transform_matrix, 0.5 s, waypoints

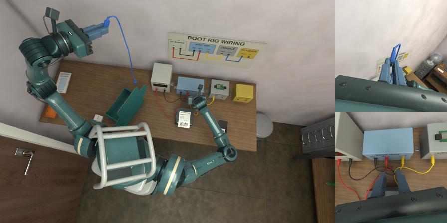R 554 -163 164, 48 24 -84, 45 -89 1, 25. L 372 177 814, 87 -39 -29, -41 -91 0, 8. Base. Camera 39 -193 1322, 29 12 -95, 40 -92 0
right matrix: 0.750 0.454 0.481 0.554 0.388 -0.891 0.236 -0.163 0.535 0.010 -0.845 0.164; gripper: 0.025
left matrix: 0.264 -0.412 0.872 0.372 -0.124 -0.911 -0.393 0.177 0.957 -0.004 -0.291 0.814; gripper: 0.008
base: 0.000 0.000 0.000

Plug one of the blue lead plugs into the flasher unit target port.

right matrix: 0.750 0.454 0.481 0.553 0.388 -0.891 0.236 -0.163 0.536 0.009 -0.844 0.165
left matrix: 0.459 -0.476 0.750 0.354 -0.253 -0.879 -0.404 0.080 0.852 -0.005 -0.524 0.776; gripper: 0.000
